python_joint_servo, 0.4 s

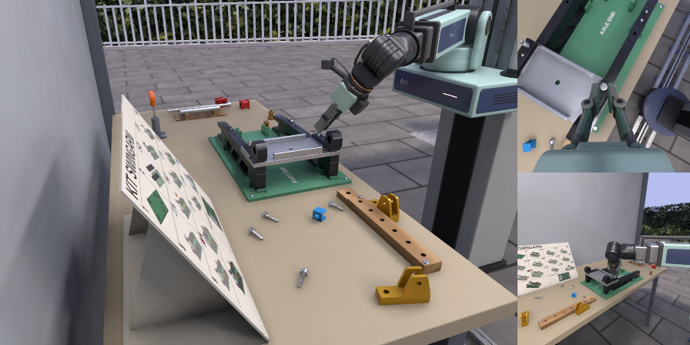R joints -31 87 25 25 -38 -88 93, 558 145 925, 32 -53 -79, -86 -50 -1, 12. Torso joints 642. Base. Camera 1010 989 1237, -28 -86 -43, -95 32 -3
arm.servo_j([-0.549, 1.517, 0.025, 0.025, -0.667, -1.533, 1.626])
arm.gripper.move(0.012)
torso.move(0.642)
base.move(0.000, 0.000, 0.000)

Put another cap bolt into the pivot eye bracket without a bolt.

arm.servo_j([-0.548, 1.493, 0.026, 0.026, -0.668, -1.514, 1.641])
arm.gripper.move(0.000)
